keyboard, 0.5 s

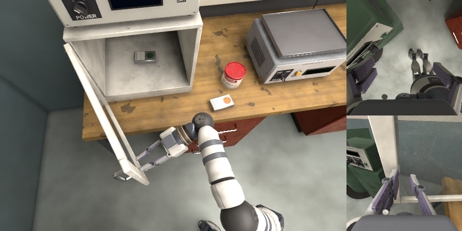R -94 631 119, -82 35 -45, -48 0 88, 26. L -156 672 -293, 0 100 0, 51 0 86, 120. Camera 1807, 0 91 41, 100 0 0

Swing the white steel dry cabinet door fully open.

R> a106 f21 s50 k3 e8 j8
